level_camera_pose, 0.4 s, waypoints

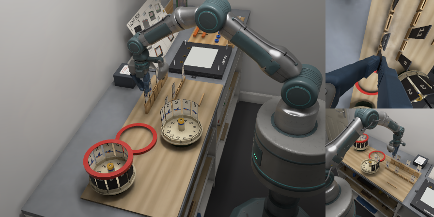R -151 1029 1329, 2 100 0, 95 -2 -32, 2. Base. Camera 1175, -5 65 76, 100 7 0
R462757582502600500595498468002 B500500500

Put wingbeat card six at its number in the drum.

R464738581502600500592498460000
